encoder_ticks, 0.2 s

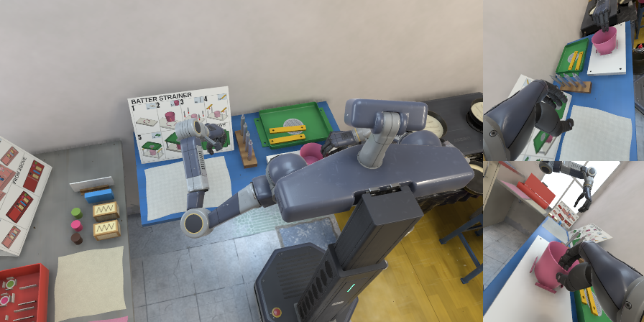R joints 76 56 -108 99 116 -54 -82, 371 -99 104, 4 42 -90, 6 90 43, 6, tips 16 37 124, 23 59 125, 7 56 125, -10 43 56, -22 42 51. L joints 90 69 -66 99 98 -89 -43, 393 372 253, 0 0 -100, -65 76 0, 36, tips 15 -21 124, 21 -72 125, 4 -72 125, -12 -73 122, -28 -75 109. Torso joints 620. Base. Camera -473 493 1442, 55 -14 -83, -22 -98 2
2912,2690,825,3177,3367,1435,1116,6,16,37,124,23,59,125,7,56,125,-10,43,56,-22,42,51,3074,2834,1296,3176,3166,1031,1555,36,15,-21,124,21,-72,125,4,-72,125,-12,-73,122,-28,-75,109,620,0,0,2048

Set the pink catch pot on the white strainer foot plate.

2897,2738,854,3227,3381,1450,1181,36,15,18,124,23,73,126,6,72,125,-10,42,60,-22,41,54,3074,2835,1296,3176,3167,1030,1556,36,15,-21,125,21,-72,125,4,-72,125,-12,-73,122,-27,-75,109,619,0,0,2048
